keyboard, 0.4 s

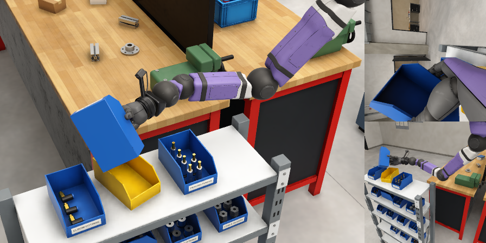R -169 831 1017, -16 -39 -91, -86 51 -7, 93, tips 15 -10 122, 21 105 118, 4 100 123, -13 105 119, -28 103 97. Base. Camera 2246, 1 62 78, 100 -2 0

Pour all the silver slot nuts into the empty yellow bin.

> d2 r5 w18 k11 q1 j1 x11
